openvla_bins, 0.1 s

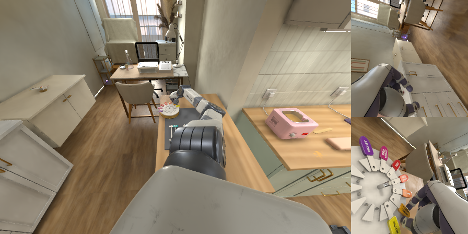R -1 -119 1003, 16 49 86, -83 -41 38, 5, tips 15 33 125, 15 62 126, 6 44 68, -10 41 60, -21 40 55. L -511 423 3, -57 60 56, 6 71 -70, 12, tips 15 -28 125, 16 -66 126, 7 -43 74, -10 -40 66, -22 -39 59. Base. Head -73 42. Camera 640, 0 -74 -67

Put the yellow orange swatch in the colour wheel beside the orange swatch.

128 128 128 128 128 128 0 128 126 128 128 130 129 128 128 128 128 128 128 128 128 128 128 128 128 128 128 128 31 128 128 128 128 128 128 128 128 128 128 128 128 128 128 128 128 128 128 128 128
